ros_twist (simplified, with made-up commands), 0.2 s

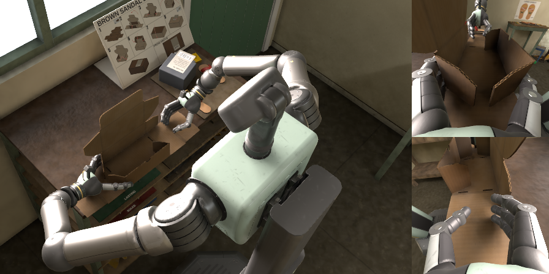R 518 -198 878, 4 88 -47, 100 -4 -1, 38, tips 0 -28 145, 23 28 146, 0 28 146, -23 28 146. L 519 89 878, -4 -98 -20, -100 4 0, 126, tips 0 83 140, 23 -73 146, 0 -73 146, -23 -72 147. Base. Camera -224 608 2348, 34 -48 -81, -74 -67 8

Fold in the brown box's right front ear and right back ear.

right_twist: {linear: {x: 0.143, y: -0.043, z: -0.001}, angular: {x: -0.14, y: 0.01, z: -0.34}}
right_gripper: {position: 0.040}
right_thumb: {thumb_x: 0.000, thumb_y: 0.000, thumb_z: 0.000}
right_index: {index_x: 0.000, index_y: 0.000, index_z: 0.000}
right_middle: {middle_x: 0.000, middle_y: 0.000, middle_z: 0.000}
right_ring: {ring_x: 0.000, ring_y: 0.000, ring_z: 0.000}
left_twist: {linear: {x: 0.000, y: -0.002, z: 0.000}, angular: {x: 0.00, y: 0.00, z: 0.00}}
left_gripper: {position: 0.124}
left_thumb: {thumb_x: 0.000, thumb_y: 0.000, thumb_z: 0.000}
left_index: {index_x: 0.000, index_y: 0.000, index_z: 0.000}
left_middle: {middle_x: 0.000, middle_y: 0.000, middle_z: 0.000}
left_ring: {ring_x: 0.000, ring_y: 0.000, ring_z: 0.000}
cmd_vel: {linear: {x: 0.000, y: 0.000}, angular: {z: 0.00}}
